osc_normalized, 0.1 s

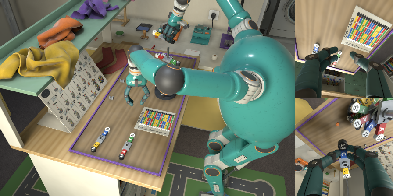R 440 -151 278, 23 -5 -97, 43 90 6, 12, tips 0 -16 145, 12 14 146, -12 14 146. L 492 241 148, -4 17 -98, -95 -31 -2, 29, tips 0 23 146, 12 -22 147, -12 -22 146. Base. Camera 185 1049 930, 23 -72 -66, -95 -30 0

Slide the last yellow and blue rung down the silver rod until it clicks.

[-0.088, 0.110, 0.069, -0.004, -0.014, 0.166, 1.00, 0.000, 0.000, 0.000, 0.000, 0.000, 0.000, 0.000, 0.000, 0.000, -0.012, 0.135, -0.099, -0.023, -0.022, -0.107, 0.54, 0.000, 0.000, 0.000, 0.000, 0.000, 0.000, 0.000, 0.000, 0.000, 0.000, 0.000, 0.000]
